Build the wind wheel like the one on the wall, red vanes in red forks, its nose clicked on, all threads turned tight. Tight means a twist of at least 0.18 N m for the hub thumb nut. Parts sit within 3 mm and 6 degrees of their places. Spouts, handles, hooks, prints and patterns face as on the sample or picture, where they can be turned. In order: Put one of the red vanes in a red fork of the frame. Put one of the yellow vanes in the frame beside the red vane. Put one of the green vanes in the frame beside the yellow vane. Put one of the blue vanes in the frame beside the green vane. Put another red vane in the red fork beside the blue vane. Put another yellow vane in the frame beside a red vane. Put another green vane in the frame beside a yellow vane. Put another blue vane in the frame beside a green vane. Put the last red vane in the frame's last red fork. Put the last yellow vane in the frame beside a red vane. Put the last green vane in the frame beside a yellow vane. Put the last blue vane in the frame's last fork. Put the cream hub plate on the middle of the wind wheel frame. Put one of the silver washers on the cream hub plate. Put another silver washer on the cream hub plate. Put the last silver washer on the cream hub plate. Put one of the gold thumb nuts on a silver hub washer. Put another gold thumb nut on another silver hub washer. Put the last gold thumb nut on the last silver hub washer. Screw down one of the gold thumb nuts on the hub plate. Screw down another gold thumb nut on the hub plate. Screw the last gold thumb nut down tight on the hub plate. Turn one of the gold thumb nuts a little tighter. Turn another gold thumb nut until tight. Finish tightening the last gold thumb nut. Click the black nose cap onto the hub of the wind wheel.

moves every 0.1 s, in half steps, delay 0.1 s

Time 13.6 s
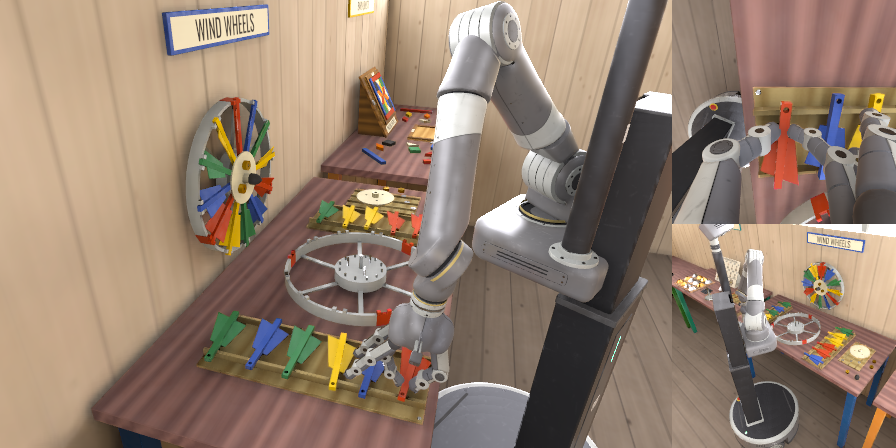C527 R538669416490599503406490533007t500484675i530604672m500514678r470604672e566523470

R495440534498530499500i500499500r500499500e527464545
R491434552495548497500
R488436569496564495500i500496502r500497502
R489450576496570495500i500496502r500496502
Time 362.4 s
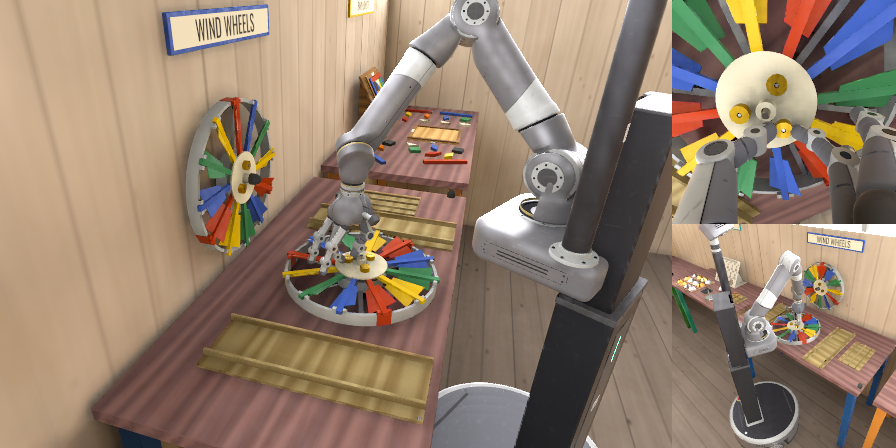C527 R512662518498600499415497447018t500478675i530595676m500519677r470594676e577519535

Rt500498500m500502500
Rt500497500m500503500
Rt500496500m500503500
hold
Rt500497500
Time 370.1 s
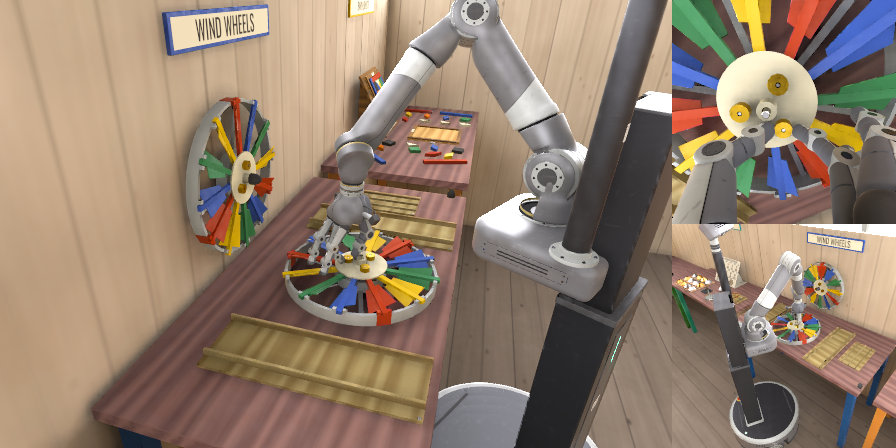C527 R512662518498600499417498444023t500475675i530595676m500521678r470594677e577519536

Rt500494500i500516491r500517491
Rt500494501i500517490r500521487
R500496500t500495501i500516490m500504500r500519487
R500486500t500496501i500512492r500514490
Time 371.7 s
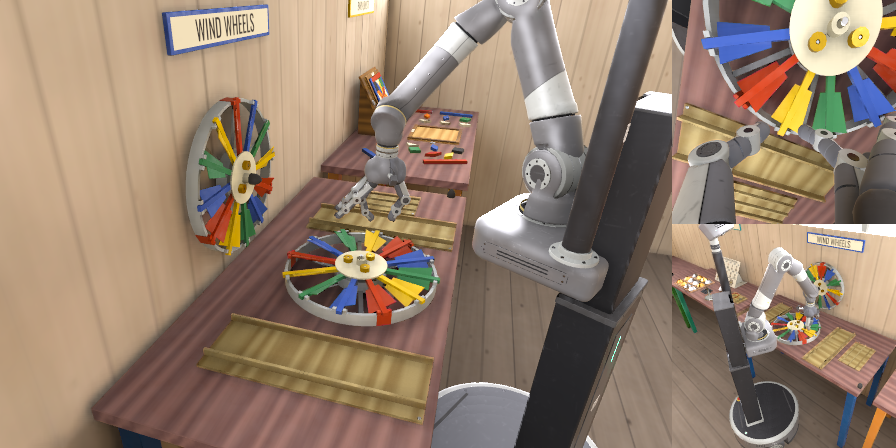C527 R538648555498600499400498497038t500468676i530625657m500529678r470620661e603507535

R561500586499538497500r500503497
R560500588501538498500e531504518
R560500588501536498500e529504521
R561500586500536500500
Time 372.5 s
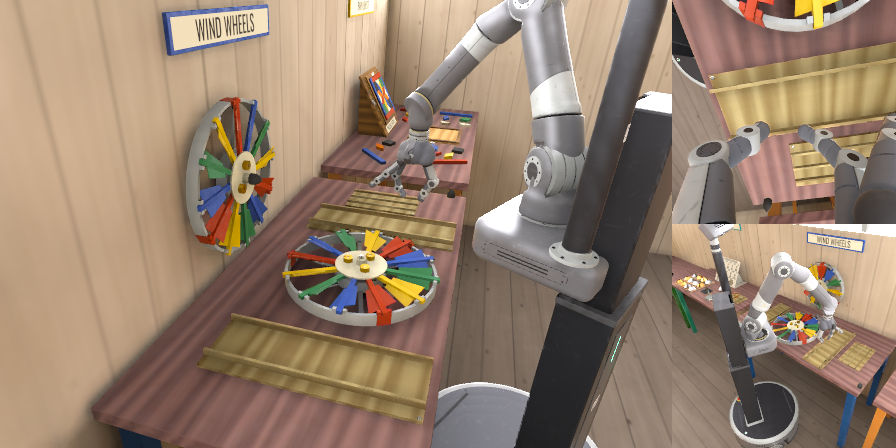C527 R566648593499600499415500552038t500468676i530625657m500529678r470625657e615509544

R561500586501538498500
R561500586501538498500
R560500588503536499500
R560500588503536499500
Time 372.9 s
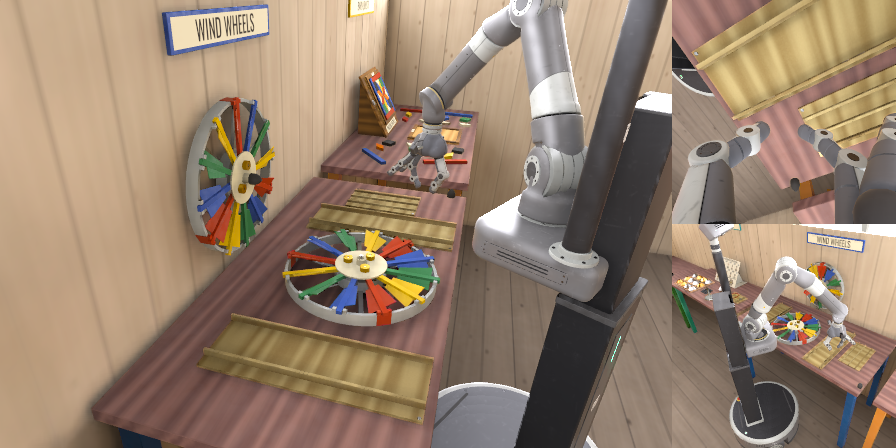C527 R580649612499600499433500575038t500468676i530625657m500529678r470625657e618512550

R561500586501536498500
R560500585501538498500e519528539
R559500587501538498500e519530539
R561500586500536500500
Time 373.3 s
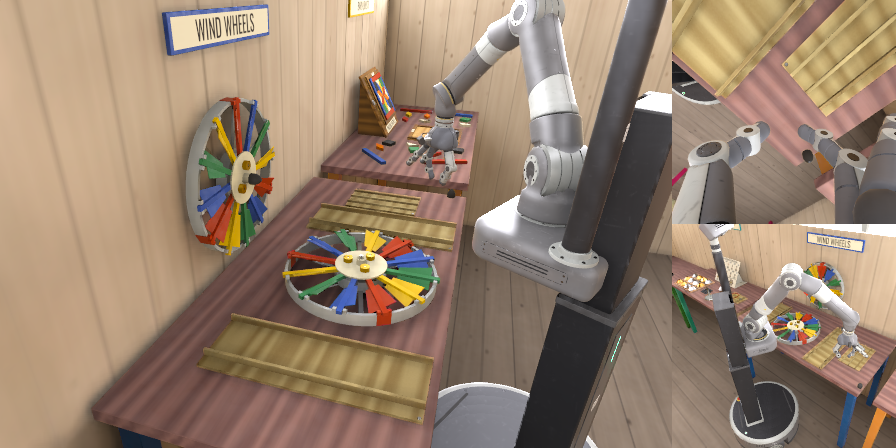C527 R594649632500600499458501591038t500468676i530625657m500529678r470625657e622518559

R560504585502536501500
R555516580503534499500
R552532574503532499500
R546552568503528499500
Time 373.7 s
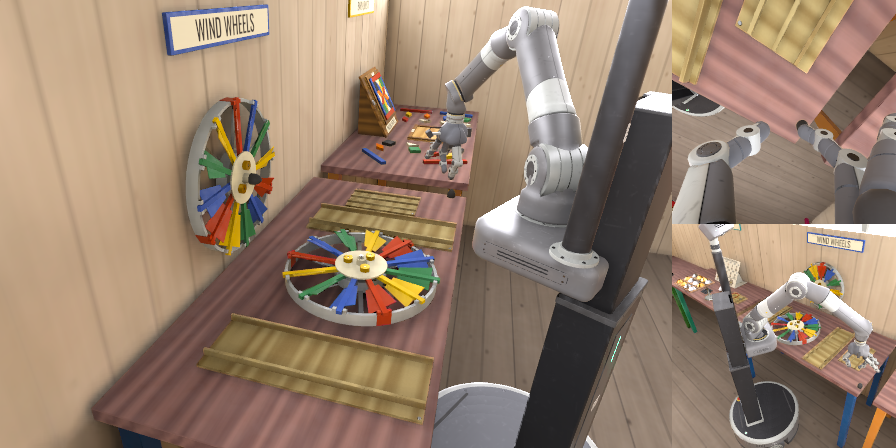C527 R607651650500600499484501599038t500468676i530625657m500529678r470625657e625527568

R541564558501524498500
R529562542501518498500
R517552526503512499500
R507538511
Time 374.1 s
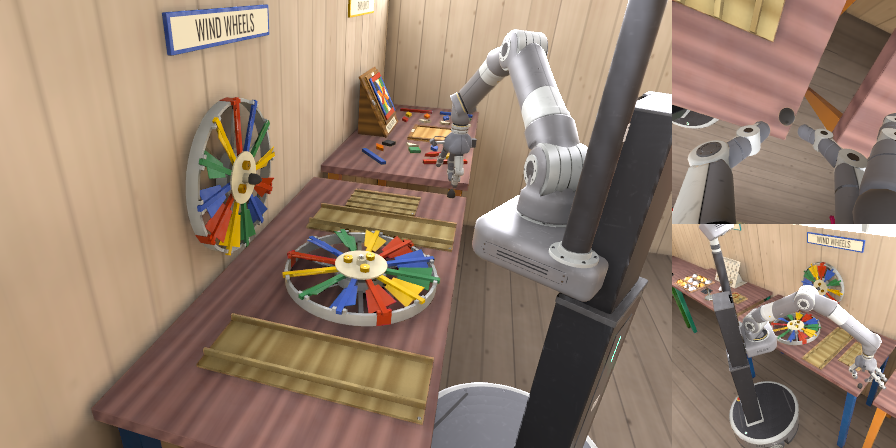C527 R615664662500600499501501600038t500468676i530625657m500529678r470625657e626541579

R503524502
R500512500
hold
R498500499
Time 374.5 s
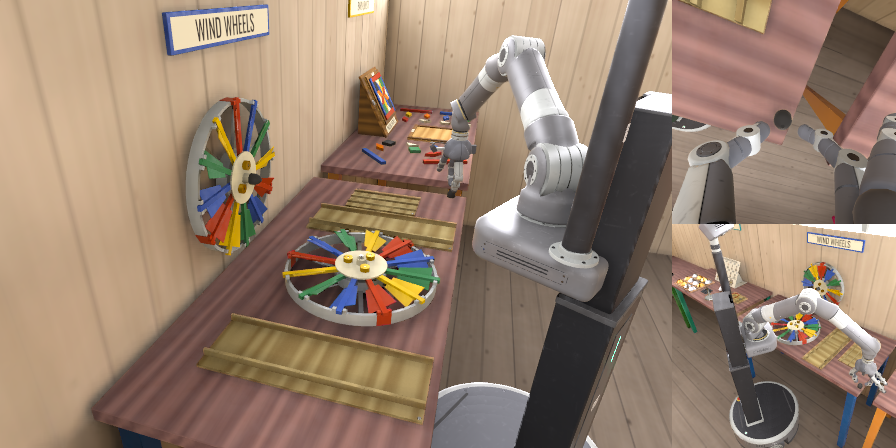C527 R616669663500600500502500600038t500468676i530625657m500529678r470625657e626544582

hold
hold
hold
R500504500
R501510498
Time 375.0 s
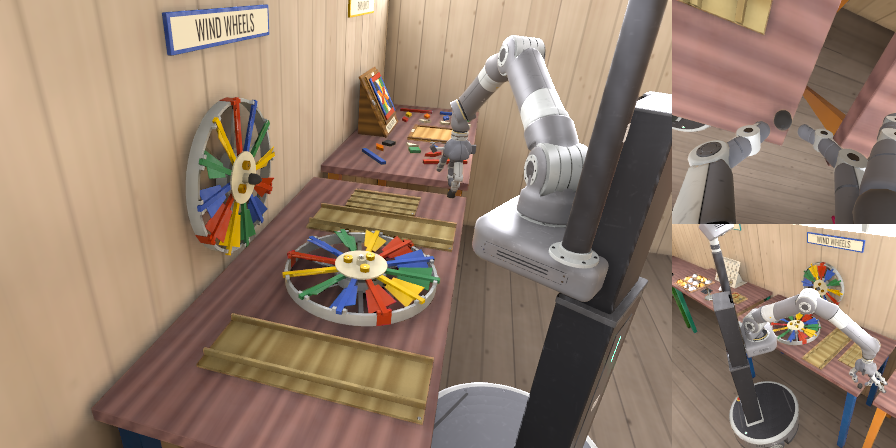C527 R615669663500600500502500600038t500468676i530625657m500529678r470625657e626544581

R499518497
R498520499
R500522500
R500520500
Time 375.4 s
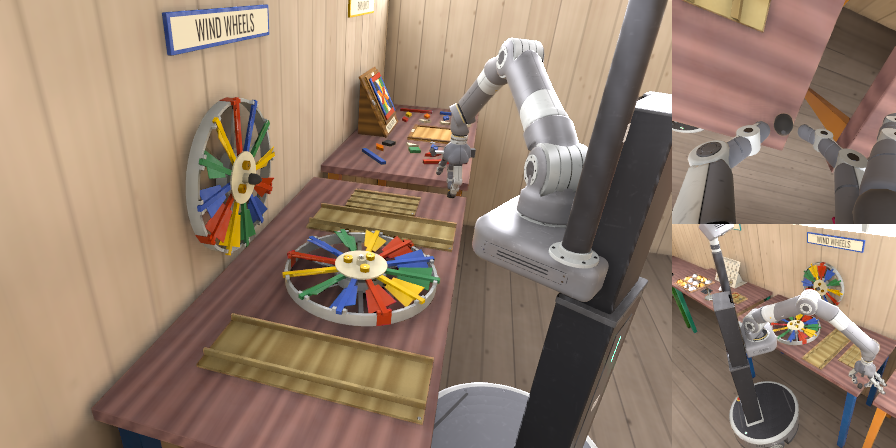C527 R615673662500600500502500600038t500468676i530625657m500529678r470625657e626546582

R500516500
R500512500
hold
hold
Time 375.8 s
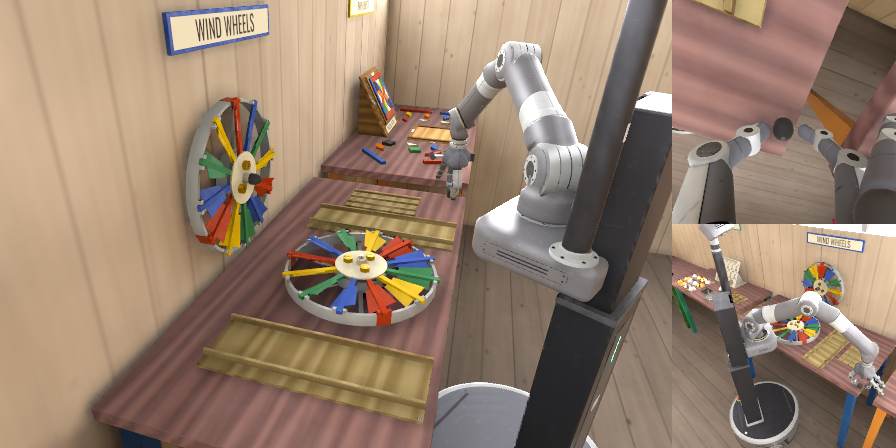C527 R615676662500600500502500600038t500468676i530625657m500529678r470625657e626548584

hold
Rt500505500m500495500
hold
Rt500505500m500495500
Rt500505500m500495500
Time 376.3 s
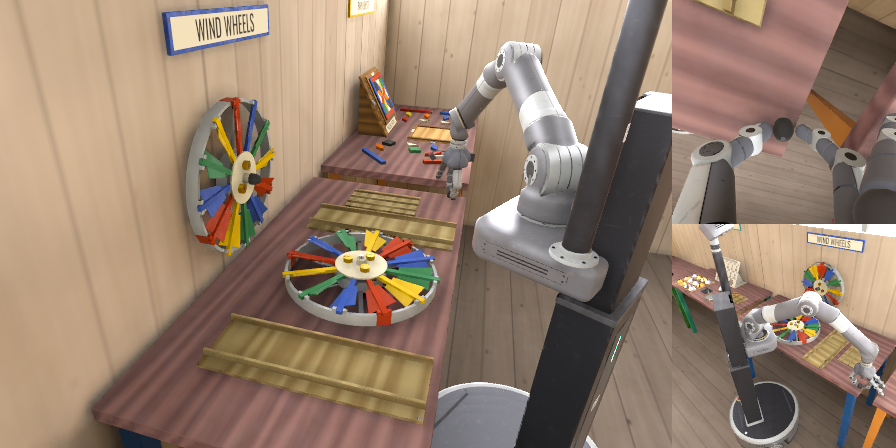C527 R615676662500600500502500600030t500472676i530625657m500525678r470625657e626548584

Rt500505500m500495500
Rt500505500m500495500
Rt500503499m500494498r500499501
R500502500t500508496i500496503m500486494r500494505
Rt500514494i500492507m500478490r500493506
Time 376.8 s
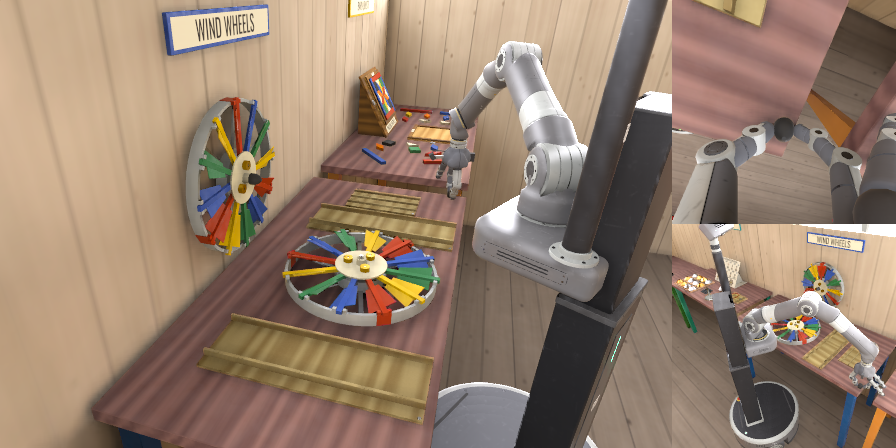C527 R615676662500600500502500600024t500475676i530625657m500523679r470625657e626548584

Rt500515494m500477490r500492506
Ri500492506m500478491r500492506
Rt500515495i500491507r500492506
R499500497i500492506r500492506
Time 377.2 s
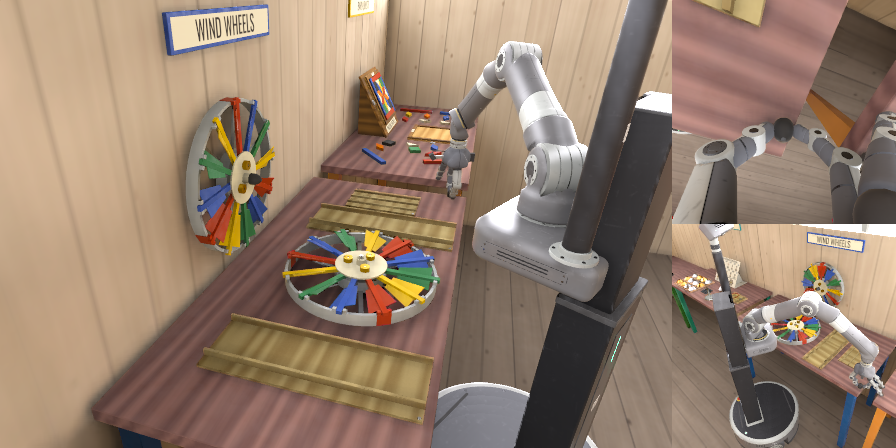C527 R615676663500600501502499600022t500476675i530618663m500521677r470618663e626548584

Ri500492506r500492505
R499494497i500493505r500492505
R499482497r500492505
R495464493497498501500r500492505
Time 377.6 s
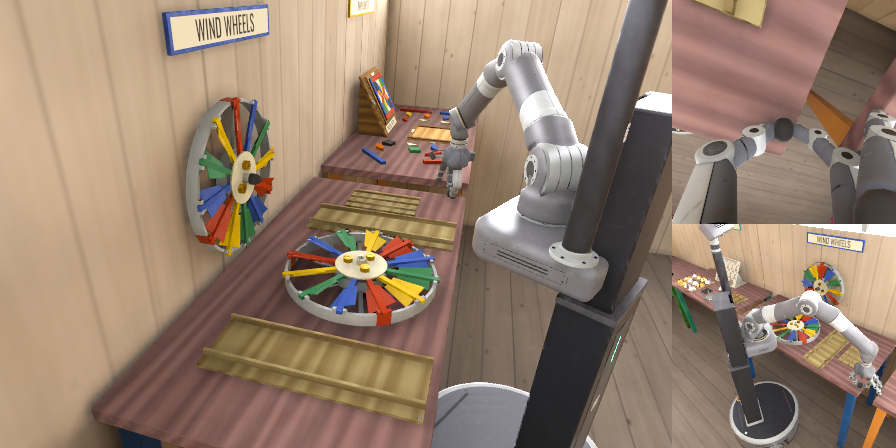C527 R615675662500600501502499600021t500476675i530610669m500521677r470612666e626547583

R488446481499496502500i500498501r500492505
R477434464500492500500r500492505
R468426447498488499500i500498501r500491504
R460426438498484499500i500496502r500494503e496432447
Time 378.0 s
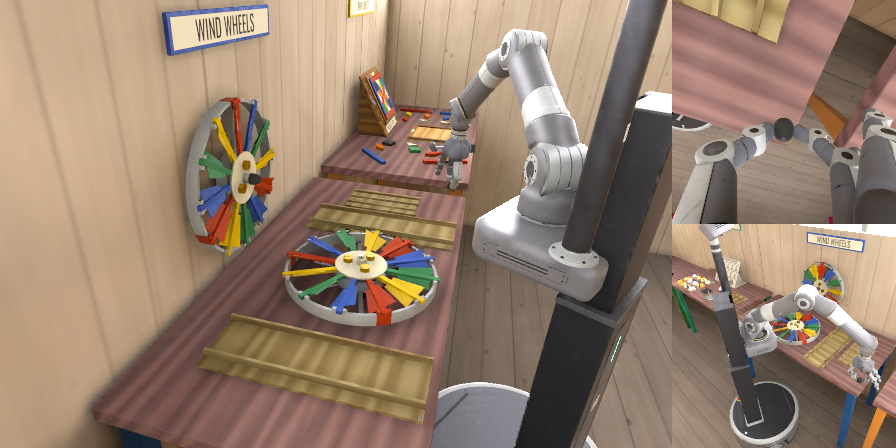C527 R612662656500600501497499600021t500476675i530607671m500521677r470601674e624534575

R457430434498482499500i500496502r500495502
R456444429497482501500i500496502
R449464420497480501500i500496502
R445482415498478499500
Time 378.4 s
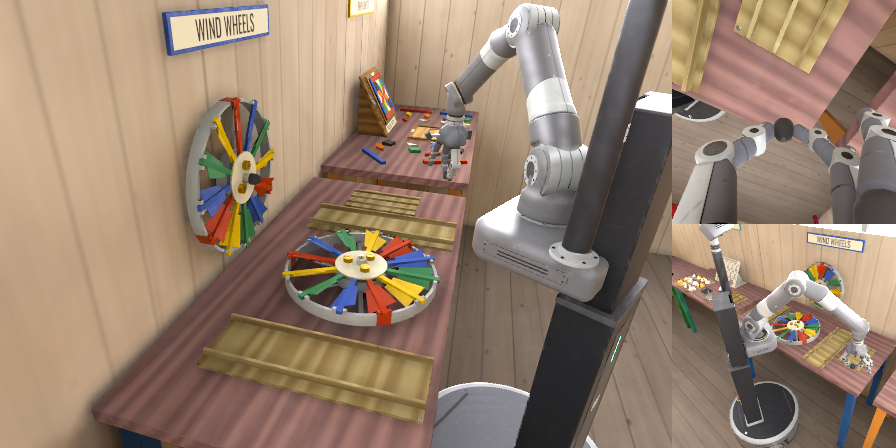C527 R602649641500600501484499599021t500476675i530602673m500521677r470595676e623521562

R442492412498478499500i500496502
R442498409498478499500
R442500409499478502500
R442500409499476502500i500498501
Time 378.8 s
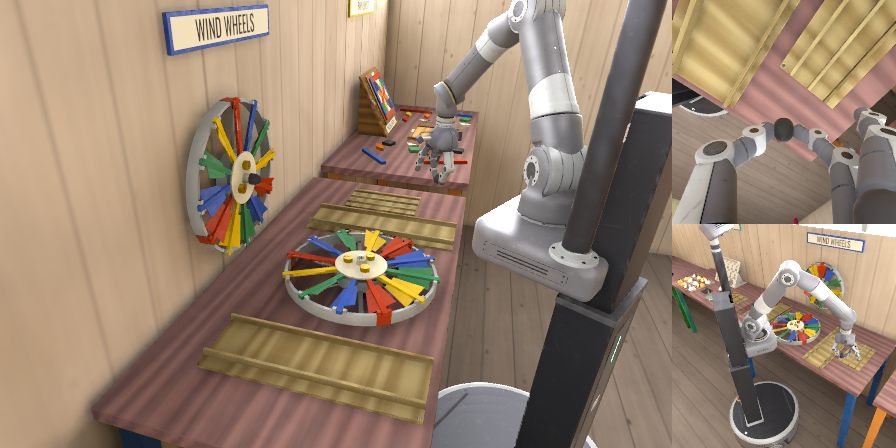C527 R589647621500600501467500594021t500476675i530598675m500521677r470595676e619513551

R443500410498478499500
R442500409498478499500
R442500409497476501500
R444500408497476501500
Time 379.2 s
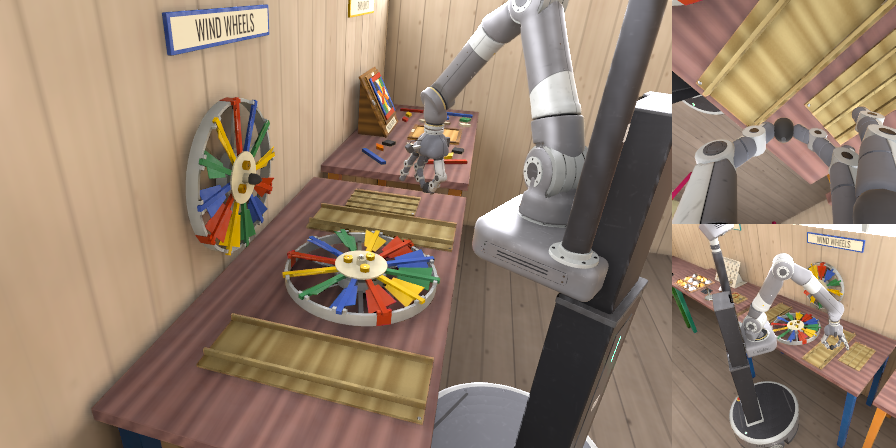C527 R577647604500600501453500588021t500476675i530597676m500521677r470595676e615509544

R443500410500478500500e488486468
R442500409500478500500
R442500409497478501500
R443498410497478501500
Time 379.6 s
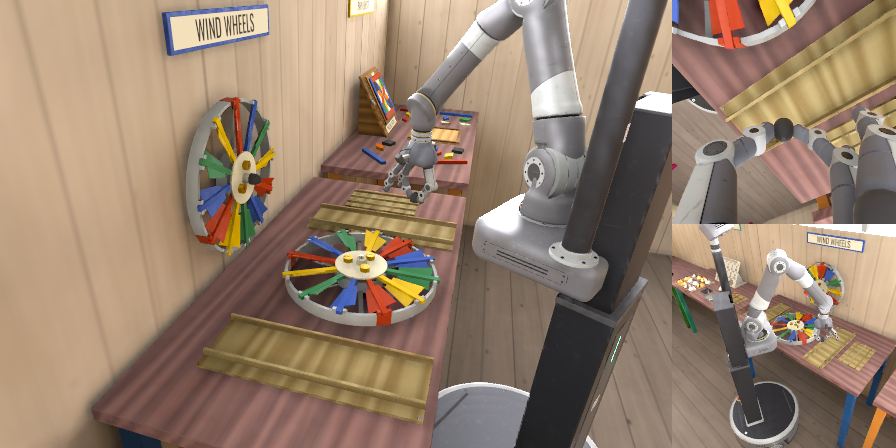C527 R564647583500600501438500578021t500476675i530597676m500521677r470595676e612505536

R443500410500476500500
R443500410500476500500
R442500409499478502500
R442500412497478501500
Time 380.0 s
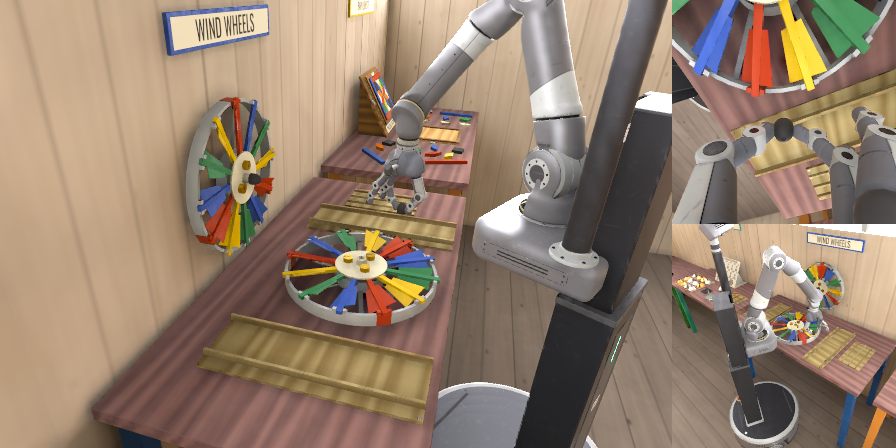C527 R551647563500600501424500565021t500476675i530597676m500521677r470595676e607504530

R443500410497478501500
R442500409499478502500
R442500409500476500500
R443500410500476500500
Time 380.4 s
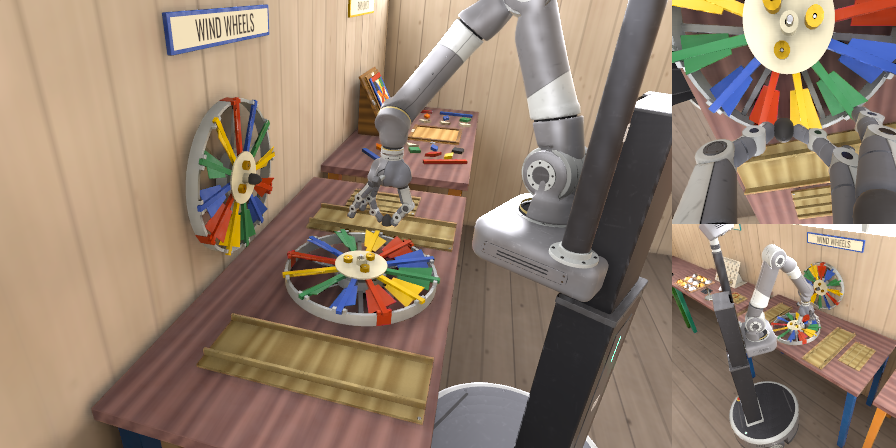C527 R538647542500600500414500552021t500476675i530597676m500521677r470595676e601504525

R442502412499478502500
R448508417497480501500e460516502
R456518429498482499500e457520507
R466526451499488502500
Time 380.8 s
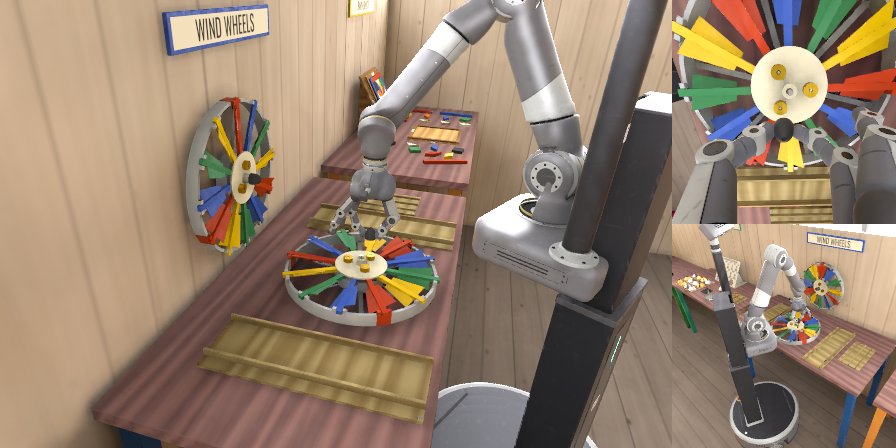C527 R526648523500600500407500536021t500476675i530597676m500521677r470595676e592506524

R481526473499494502500
R494518490
R501508498499498502500
R502502501
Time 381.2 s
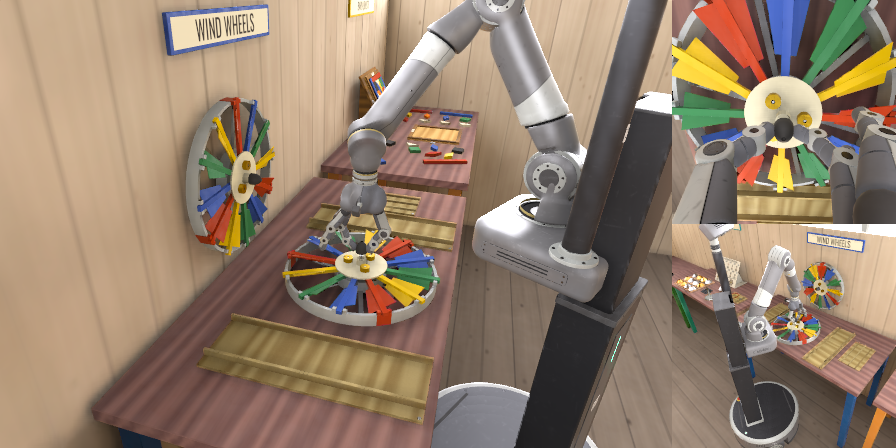C527 R521653515500600500405500530021t500476675i530597676m500521677r470595676e585510525

hold
hold
hold
R500502500t500522491m500467485r500502499
R500506500t500528487m500459478r500501500
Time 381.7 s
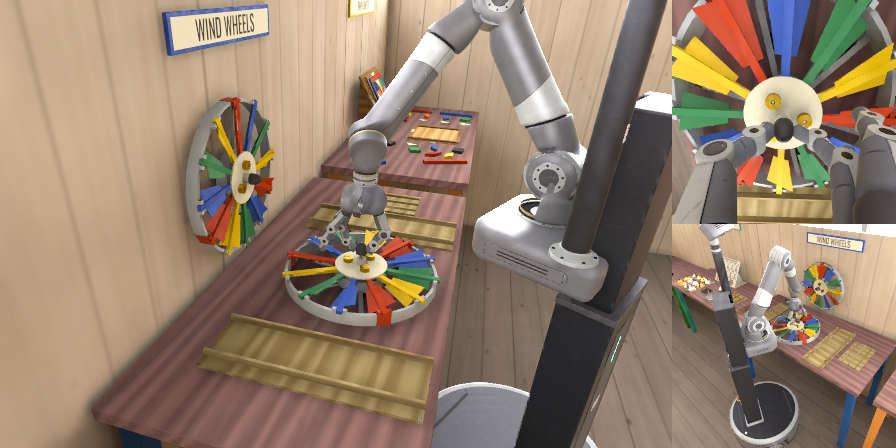C527 R521654515500600500404500530021t500476675i530597676m500521677r470595676e585510525

R500510500t500529486m500458477
R502512501i500499500r500499500
R502512501
R500512500t500528487i500499500r500499500
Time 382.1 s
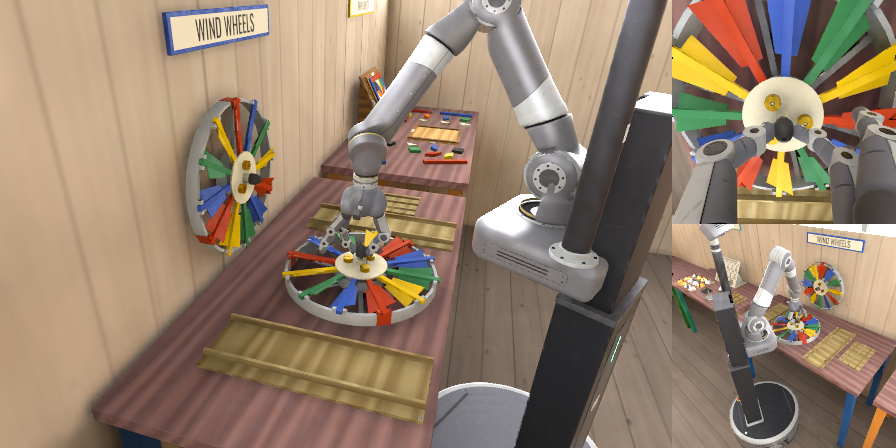C527 R521656516500600500404500529020t500477675i530596676m500521677r470596676e584511526

R500512500
R500512500
R500516500
R499520502
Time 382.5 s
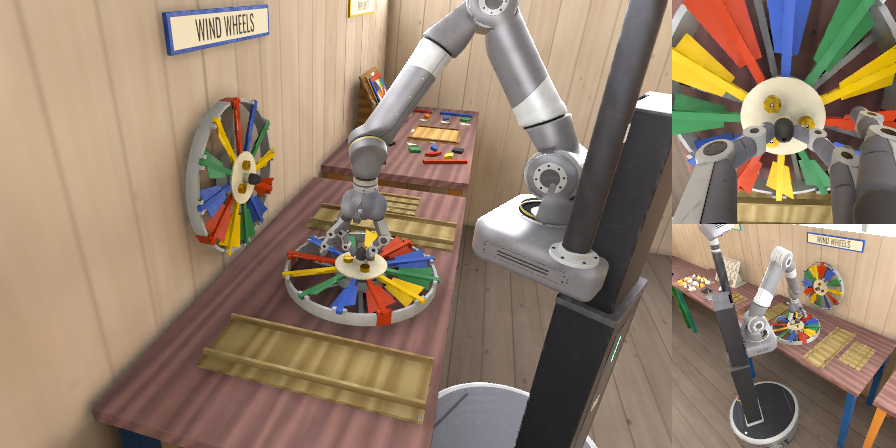C527 R521657515499600500404500530020t500477675i530595676m500521677r470595676e583512526

R499524502
R499524502
R499524502
hold
R499520502
R499514502
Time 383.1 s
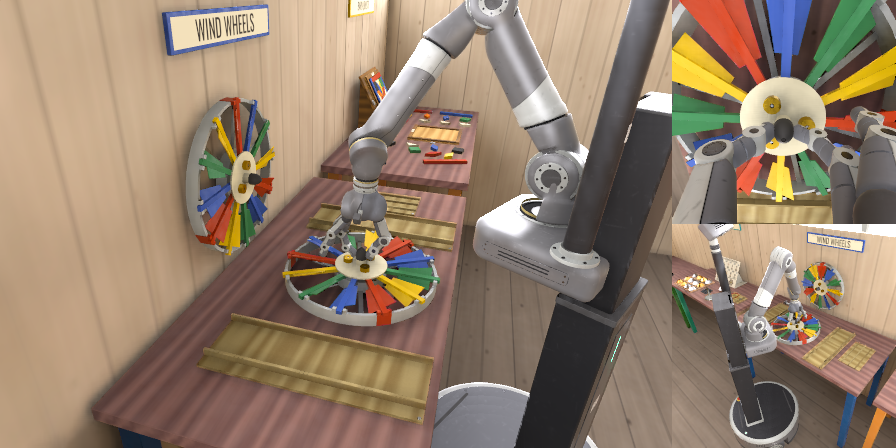C527 R521658515499600500404499530020t500477674i530595676m500520677r470595676e582512526

R499508502
R499502502
R499498502
R500494500
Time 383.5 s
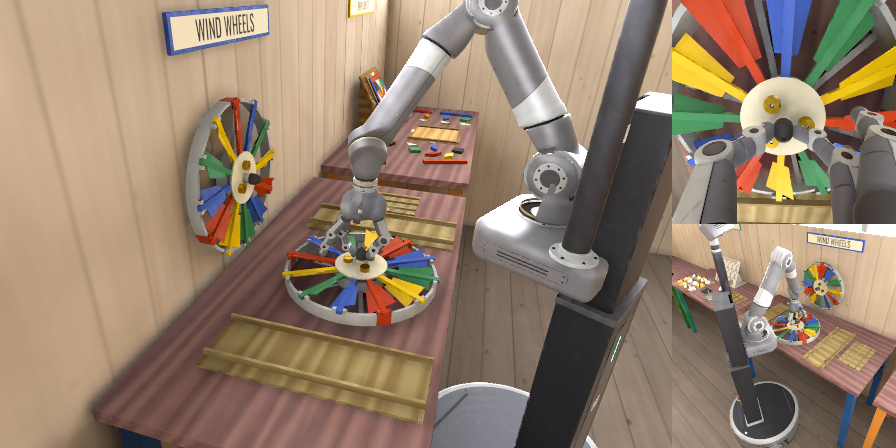C527 R521658515500600500404500530020t500477675i530595676m500520677r470595676e582512526

hold
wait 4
Rt500515495m500477491
Rt500500499m500499500
Rt500499500m500501500
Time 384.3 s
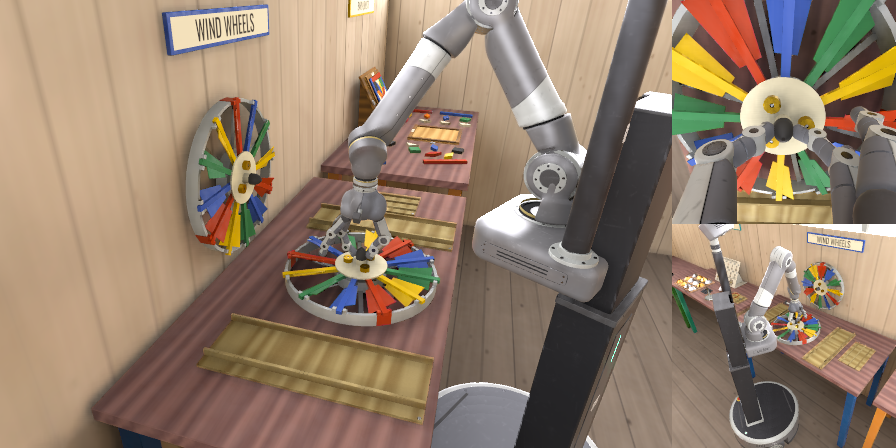C527 R521657515500600500404500530021t500476675i530595676m500520677r470595676e583512526

Rt500498500m500502500
Rt500497500m500503500
Rt500494500i500508496m500507500r500509496
Rt500493500i500517491r500516491
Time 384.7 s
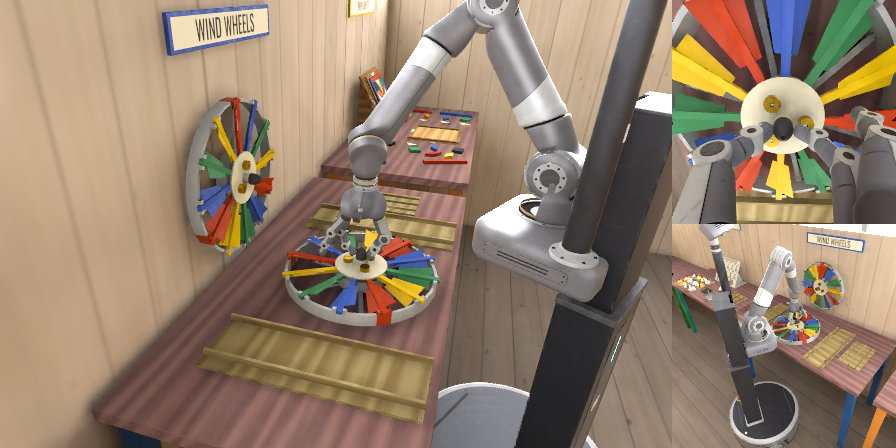C527 R521657516500600500404500530028t500473675i530596676m500524678r470595676e583511526

Rt500496500i500517490m500505500r500517490
Ri500516489r500516490
Ri500514490r500512492
Ri500511492m500501500r500510493
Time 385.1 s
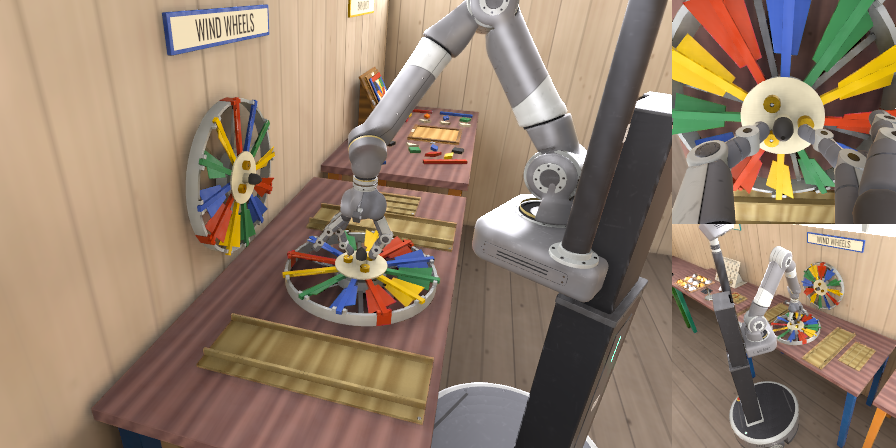C527 R521657515500600500404500530038t500468675i530616664m500529678r470615664e583511526

Rr500507494
Ri500502498
Ri500501499
Ri500503497r500503497
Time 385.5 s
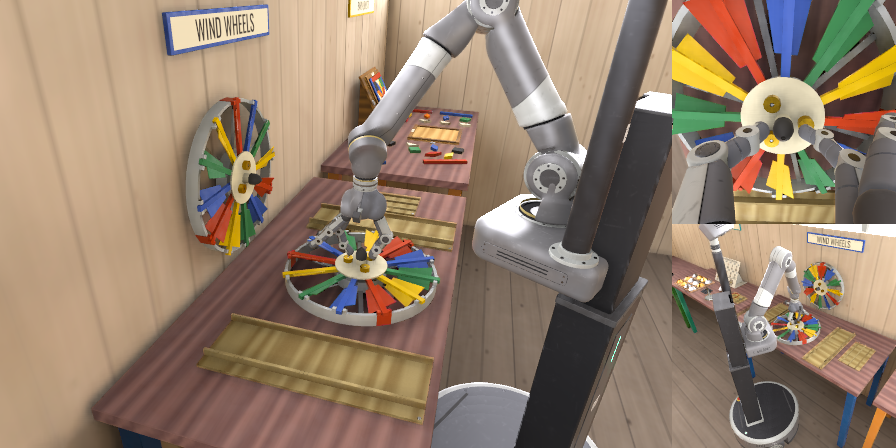C527 R521657515500600500404500530039t500468675i530622659m500530678r470621661e583512526

Rr500503497
Rr500503497
R499494502t500493500m500506500
R500482500r500503497
R502468501r500507494
R503456499r500507494
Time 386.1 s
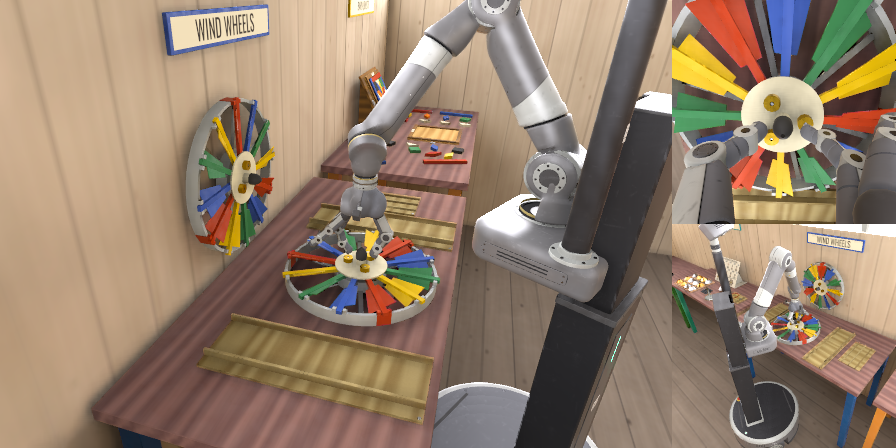C527 R521654515500600500404500530049t500463676i530622659m500535678r470618663e586510525

R510448499r500508493
R522442494r500503497
R536434493t500492500m500509500
R547428490t500483500m500517500
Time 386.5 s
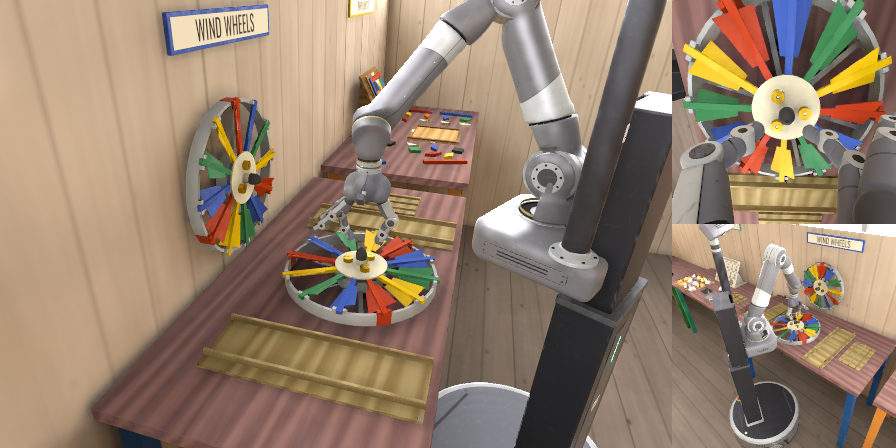C527 R523644515499600500404499530052t500461675i530622659m500536678r470625657e594505520

R554426487t500482500m500518500
R556426486
R551434488
R540448491
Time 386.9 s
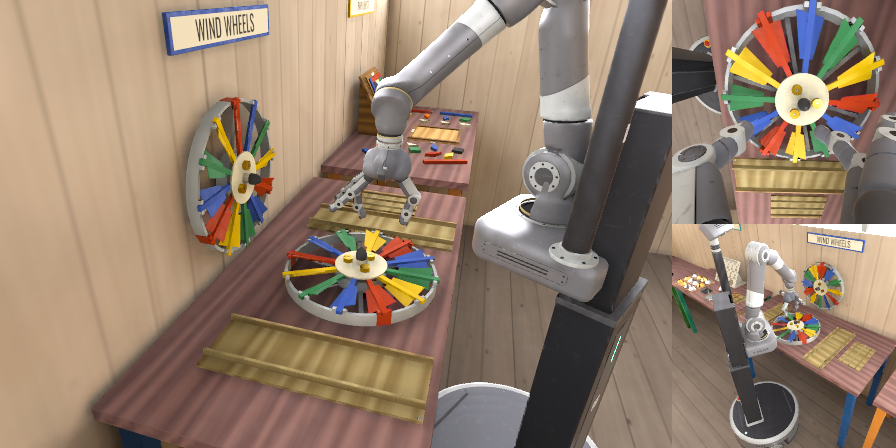C527 R534627512499600500404499529085t500445676i530622659m500554678r470625657e613498504

R526466494
hold
R502498501
hold
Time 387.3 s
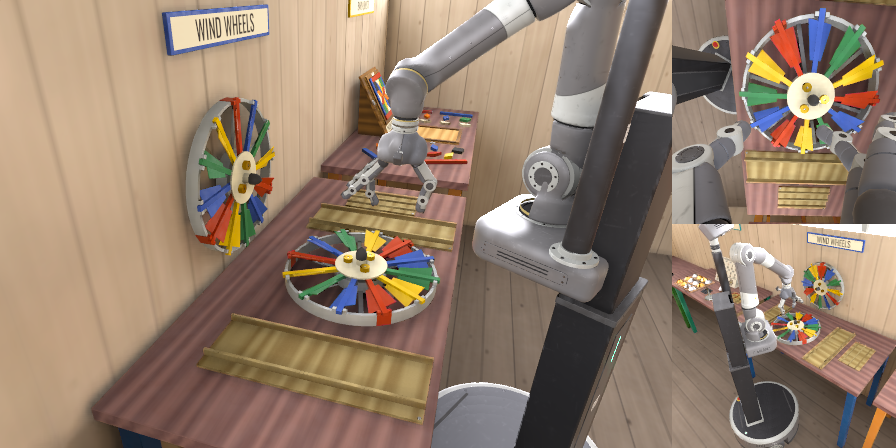C527 R541619511499600500404499529090t500442675i530622659m500555678r470625657e622497493

hold
hold
hold
hold
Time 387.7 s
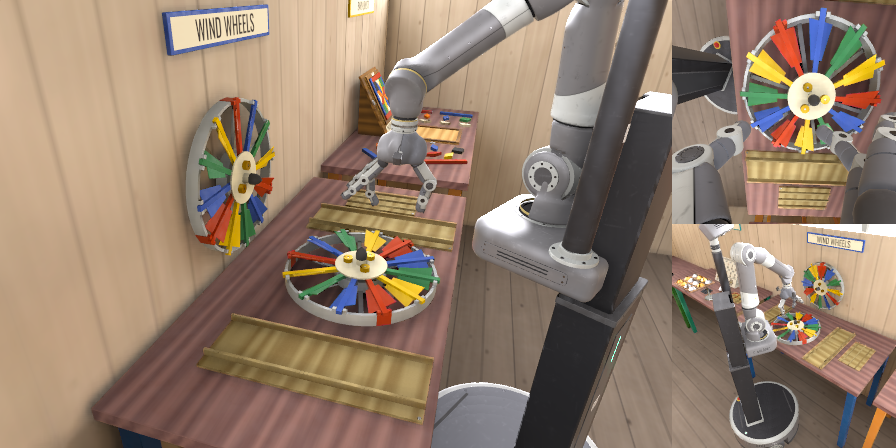C527 R540620511500600500404500530090t500442675i530622659m500555678r470625657e622497494

hold
hold
hold
hold
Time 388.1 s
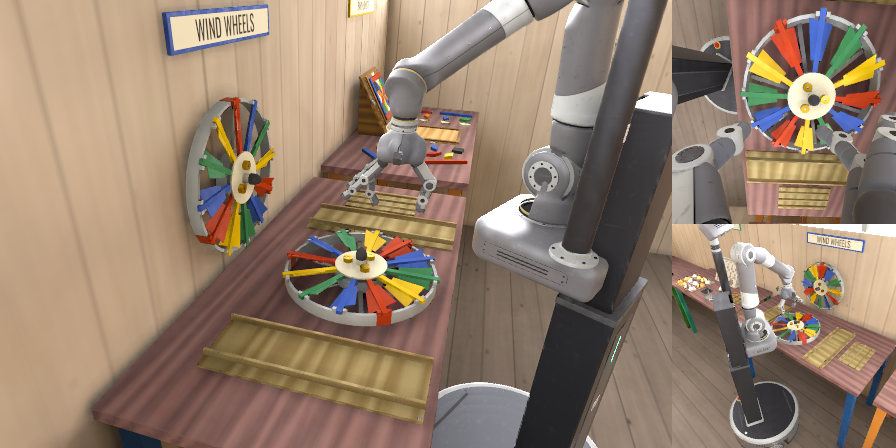C527 R540620511500600500404500530090t500442675i530622659m500555678r470625657e622497494

hold
hold
hold
hold
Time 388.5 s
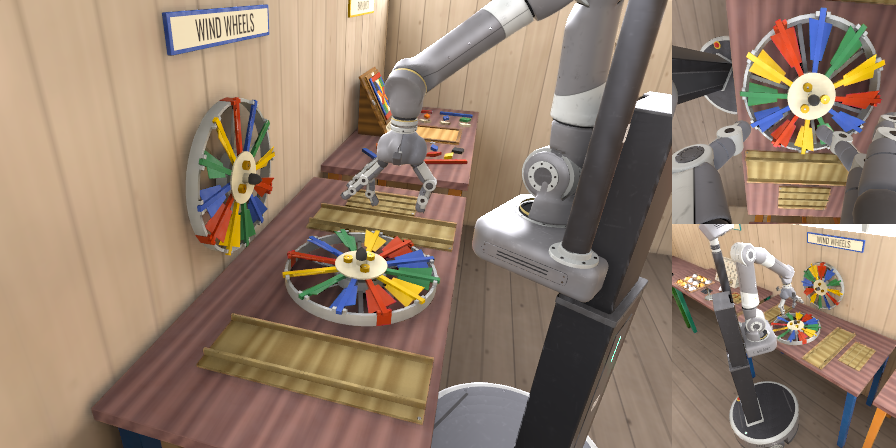C527 R540620511500600500404500530090t500442675i530622659m500555678r470625657e622497494

done
